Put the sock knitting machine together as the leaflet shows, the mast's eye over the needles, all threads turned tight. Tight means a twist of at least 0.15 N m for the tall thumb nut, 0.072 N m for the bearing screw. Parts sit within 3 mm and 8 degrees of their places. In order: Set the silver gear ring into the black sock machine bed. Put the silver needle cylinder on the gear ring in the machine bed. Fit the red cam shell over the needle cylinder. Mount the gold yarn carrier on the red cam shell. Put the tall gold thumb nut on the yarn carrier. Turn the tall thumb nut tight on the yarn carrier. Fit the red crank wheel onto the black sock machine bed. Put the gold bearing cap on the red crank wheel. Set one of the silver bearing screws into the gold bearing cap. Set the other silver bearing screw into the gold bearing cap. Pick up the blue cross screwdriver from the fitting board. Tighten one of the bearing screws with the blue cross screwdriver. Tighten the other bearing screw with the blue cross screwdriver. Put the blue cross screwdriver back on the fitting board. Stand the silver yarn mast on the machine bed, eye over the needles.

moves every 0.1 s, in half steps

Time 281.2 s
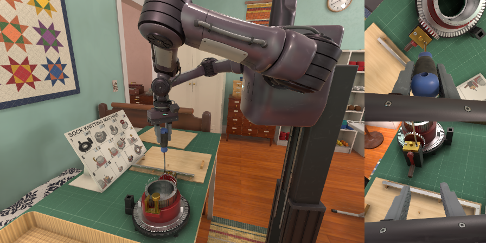C518 R474586465504564424400500494044e543510523 L483577414500600501410501456033e494481345

L503510497502560501500
L503510497502562501500
L503510497502562501500e506482507
L501510496500562500500e507480509
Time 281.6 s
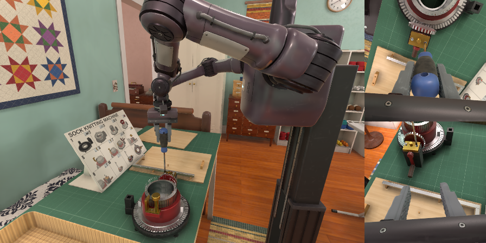C518 R474585465504564424400500494044e543510523 L483577414500600501400500495033e495478346

L501510496500562500500e506484511
L501510496500562500500e505486509
L503510497500562500500e506484511
L504510495502562501500e506484511
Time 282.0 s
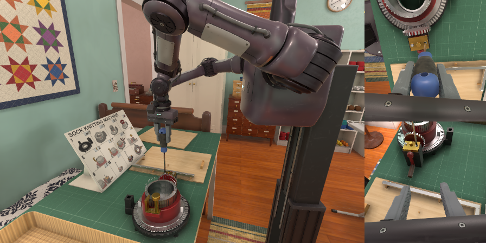C518 R474585465504564424400500494044e543510523 L483577414501600501411501546033e497474348

L504510495502562501500
L501510496500562500500
L501510496499562502500
L501510496499562502500
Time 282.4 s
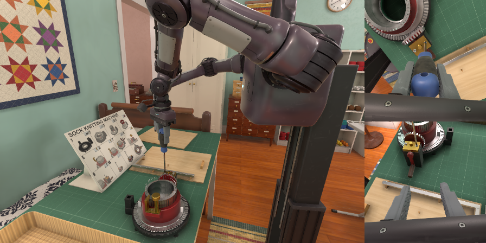C518 R474586465504564424400500494044e543510523 L483577414501600501442500581033e498471349

L501510496499562502500
L501510496500562500500e510482517
L502510494500562500500e512480518
L502510494499562502500e510484517
